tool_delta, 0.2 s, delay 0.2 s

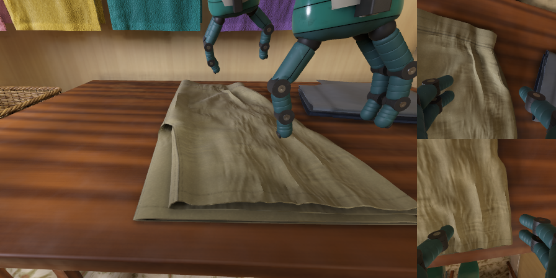R 144 93 210, 17 98 -6, 99 -17 1, 89, tips 0 -54 146, 12 52 147, -12 52 147. L 66 57 451, 20 92 35, 98 -21 1, 89, tips 0 54 146, 12 -52 147, -12 -52 147. Base. Head 8 30. Camera 946, 0 50 87, 100 0 0

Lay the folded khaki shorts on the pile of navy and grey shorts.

R511506498505500524501t500500500i500500500m500500500 L485488496502495523501t500500500i500500500m500500500 E499500
